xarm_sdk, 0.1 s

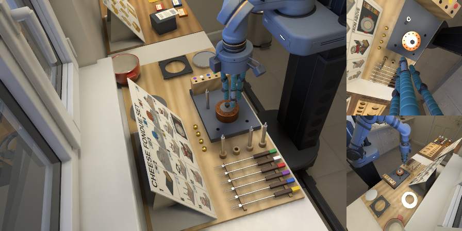R 427 299 991, 0 0 -100, -34 -94 0, 29. Base. Camera 694 929 1662, -7 -68 -73, -96 24 -13
arm.set_servo_cartesian([427.1, 299.0, 990.7, 179.8, -0.1, -19.9])
arm.set_gripper_position(195)
base.move(0.0, 0.0, 0.0)

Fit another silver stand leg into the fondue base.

arm.set_servo_cartesian([410.9, 344.8, 985.5, 180.1, 0.0, -19.8])
